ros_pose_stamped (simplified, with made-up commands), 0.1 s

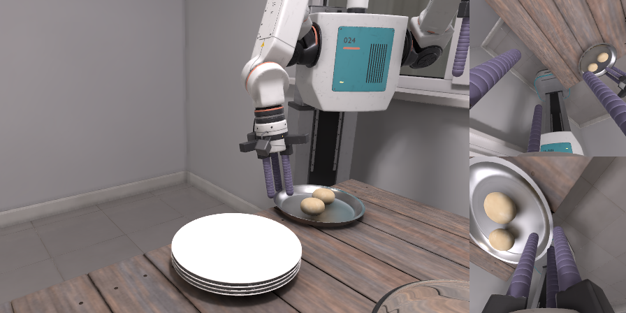R 479 -376 22, 15 15 -98, 30 -95 -10, 31. L 656 -74 301, 0 0 -100, 0 -100 0, 116. Camera 1183 -636 332, -93 20 -30, 21 98 3
right_pose: {position: {x: 0.4792, y: -0.3756, z: 0.0224}, orientation: {x: -0.983, y: -0.147, z: -0.084, w: 0.065}}
right_gripper: {position: 0.0308}
left_pose: {position: {x: 0.6561, y: -0.0742, z: 0.3007}, orientation: {x: -1.000, y: 0.000, z: 0.001, w: 0.001}}
left_gripper: {position: 0.1160}

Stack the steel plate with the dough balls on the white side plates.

right_pose: {position: {x: 0.4792, y: -0.3758, z: 0.0221}, orientation: {x: -0.981, y: -0.146, z: -0.098, w: 0.076}}
left_pose: {position: {x: 0.6565, y: -0.0740, z: 0.3004}, orientation: {x: -1.000, y: 0.000, z: 0.000, w: 0.000}}
